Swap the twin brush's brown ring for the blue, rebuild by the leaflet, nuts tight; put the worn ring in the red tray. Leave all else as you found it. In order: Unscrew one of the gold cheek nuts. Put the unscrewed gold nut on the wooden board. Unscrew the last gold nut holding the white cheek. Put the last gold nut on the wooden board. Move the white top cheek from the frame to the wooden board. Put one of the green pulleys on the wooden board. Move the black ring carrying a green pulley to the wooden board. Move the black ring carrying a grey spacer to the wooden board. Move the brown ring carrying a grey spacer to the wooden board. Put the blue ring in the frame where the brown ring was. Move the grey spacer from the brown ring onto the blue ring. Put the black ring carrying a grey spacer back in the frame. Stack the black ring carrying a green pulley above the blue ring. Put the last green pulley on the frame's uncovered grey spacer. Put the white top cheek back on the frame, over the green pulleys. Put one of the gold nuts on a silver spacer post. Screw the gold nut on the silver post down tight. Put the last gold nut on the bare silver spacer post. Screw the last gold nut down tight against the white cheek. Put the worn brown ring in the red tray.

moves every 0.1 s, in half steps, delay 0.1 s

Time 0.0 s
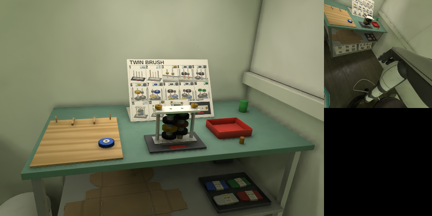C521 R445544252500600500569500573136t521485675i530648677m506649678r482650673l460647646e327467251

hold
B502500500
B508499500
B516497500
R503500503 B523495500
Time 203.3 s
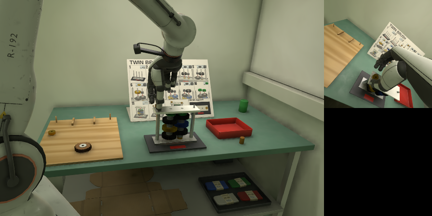C521 R501573456500600500477500597044t523531677i534597678m509597678r486557594l469556585e454470350

R488498508t500515497
R493496510t498514497
R494496511t495512497
R497496511t494508498
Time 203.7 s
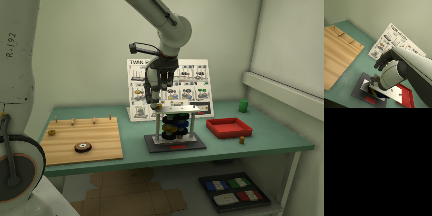C521 R497573457500600499477500597036t528540676i534597678m509597678r486557594l469556585e453470349

R497498511t492503499
R501500510t492497501
R501500510t493494501
R503498509t493492501
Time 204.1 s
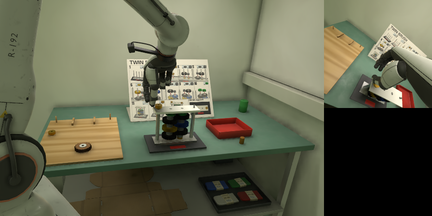C521 R496573460500600500477500597028t524547674i534597678m509597678r486557594l469556585e453470351

R503498509t493492501
R505498509t493492501
R508498509t493493501
R512498507t492493501
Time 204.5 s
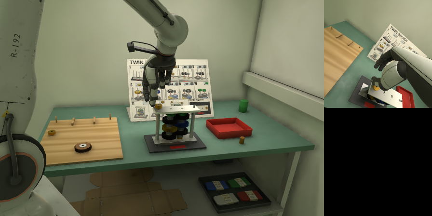C521 R496573462499600500478500597035t523541676i534597678m509597678r486557594l469556585e454471352

R514498506t492492501
R513498505
R511500503t495491501
R511502503t496491501
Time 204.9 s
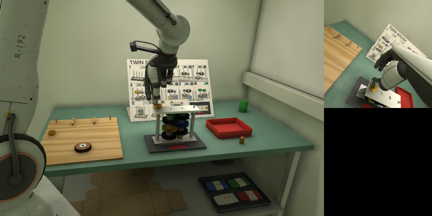C521 R497572464499600500478500597036t519539676i534597678m509597678r486557594l469556585e455472354

R513500499t497491501
R514500495t498491501
R514500492t499491501
R515502489t499490501
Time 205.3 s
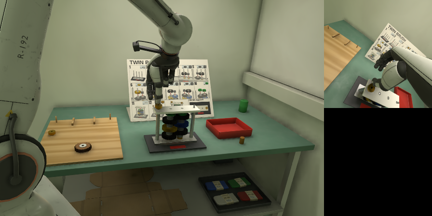C521 R499572466500600500477500597037t518538676i534597678m509597678r486557594l469556585e456472355

R516502488t499489501
R516502488
R515502486t499486502
R509500486t501485502
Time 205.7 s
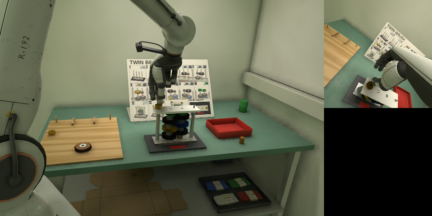C521 R502573465500600500477500597035t519540675i534597678m509597678r486557594l469556585e457472355

R503500483
R502502482t505488502
R502502482t507490502
R501502483t509493502
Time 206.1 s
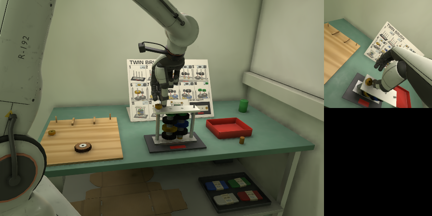C521 R504572463500600500477500597043t515532676i534597678m509597678r486557594l469556585e457472354

R499502484t510498501
R496500484t509503500
R495498486t508506499
R493498487t507508499
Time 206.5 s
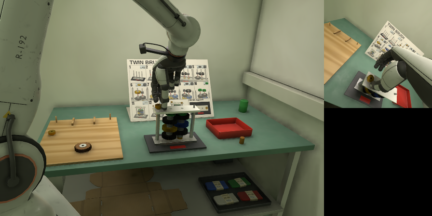C521 R504573460500600500477500597051t520524678i534597678m509597678r486557594l469556585e457472353

R493498487t506510499
R490498490t506511499
R489498491t505512499
R488498493t505512499
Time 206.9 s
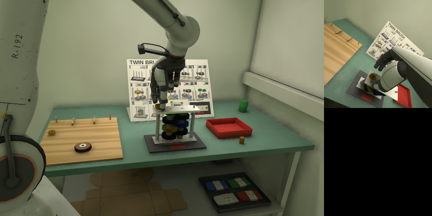C521 R503573457500600500477500597047t522528678i534597678m509597678r486557594l469556585e455471351

R486498494t504513498
R484498498t503513498
R484498501t502513498
R484498504t502514497
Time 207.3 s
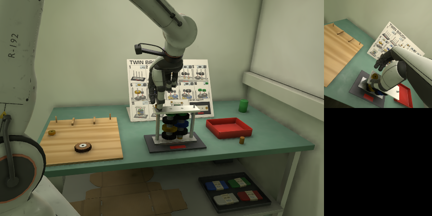C521 R501573456500600500477500597044t524531677i534597678m509597678r486557594l469556585e454470350

R486498505t501514497
R490496507t499514497
R493496510t497513498
R494496511t495510498
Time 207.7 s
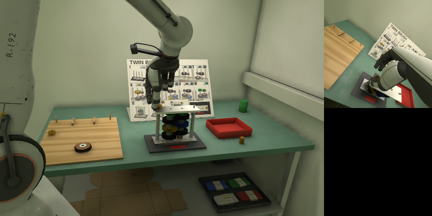C521 R498573456500600500477500597039t527537676i534597678m509597678r486557594l469556585e453470349

R497498511t493508498
R498498510t492503499
R500498508t491499500
R501498510t492496501
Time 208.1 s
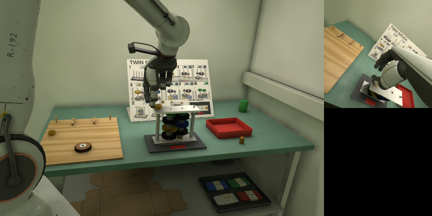C521 R496573459500600500477500597029t526546675i534597678m509597678r486557594l469556585e453470350

R502498511t492495501
R504498510t492494501
R504500510t491495500
R505500509t491494500
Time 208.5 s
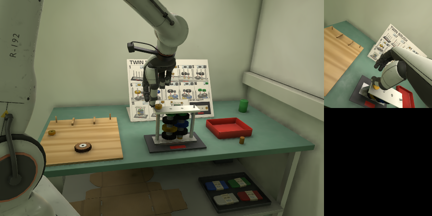C521 R496573461499600499478500597034t524541676i534597678m509597678r486557594l469556585e453471352

R508500509t491494500
R511498509t492493500
R512498507
R510500505t496492501
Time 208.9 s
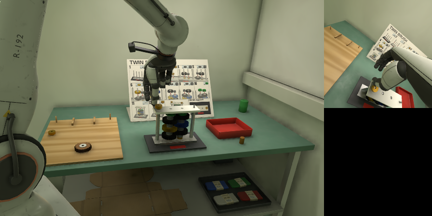C521 R496573464500600500478500597036t518540676i534597678m509597678r486557594l469556585e454471353

R508500506t498492501
R508500506t500493501
R508500506t501494501
R506500503t502495501
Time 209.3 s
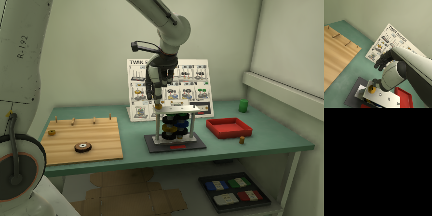C521 R498573466500600500477500597040t516535676i534597678m509597678r486557594l469556585e456472355

Rt503497501
Rt503498501
Rt503499501
Rt504500500
R502498496
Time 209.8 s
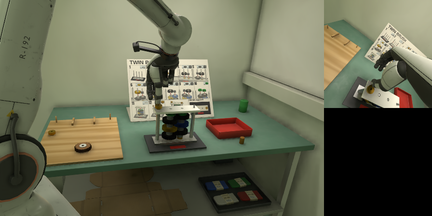C521 R499573467500600500477500597042t519533677i534597678m509597678r486557594l469556585e456473356

R504498493t503500500
R507498490
R509498489t501499500
R512498489t499498500
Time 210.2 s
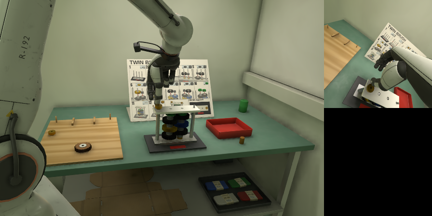C521 R500573466500600500477500597038t523537677i534597678m509597678r486557594l469556585e457472356

R512498489
R512500489t498494501
R512500489t497492501
R512500486t497490502
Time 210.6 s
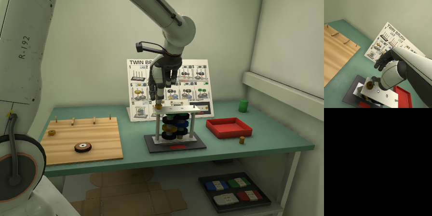C521 R502573465500600500477500597033t524542675i534597678m509597678r486557594l469556585e457472356

R509500483t496488502
R505500482t498486502
R502500482t500486502
R502502482t503486502
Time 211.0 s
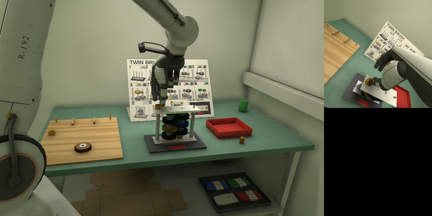C521 R504573463500600500477500597035t517540675i534597678m509597678r486557594l469556585e457472355

R501502480t505487502
R498500483t507491502
R495500486t509496501
R493498487t508501500
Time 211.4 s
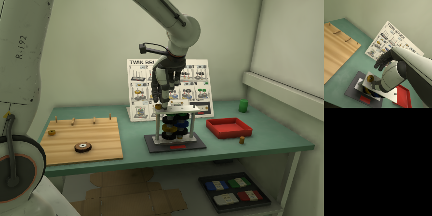C521 R504573460500600500477500597050t518525678i534597678m509597678r486557594l469556585e457472353

R496498487t506505500
R495498489t505508500
R490500490t503510499
R488498493t502510499
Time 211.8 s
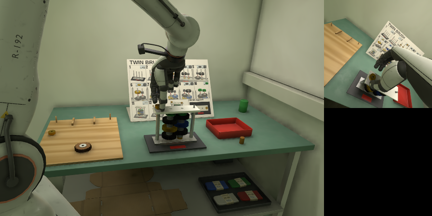C521 R503573457500600500477500597048t523527678i534597678m509597678r486557594l469556585e456471352

R488496493t502511498
R487496495t502511498
R486498500t501512498
R486498502t501512498
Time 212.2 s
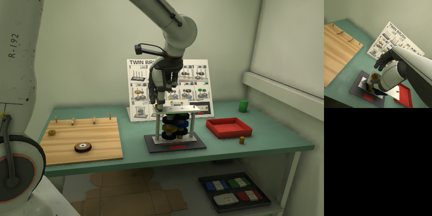C521 R502573456500600500477500597045t523531677i534597678m509597678r486557594l469556585e454471350

R484496504t501513498
R486496505t501514498
R488496508t500514498
R491496511t499514497
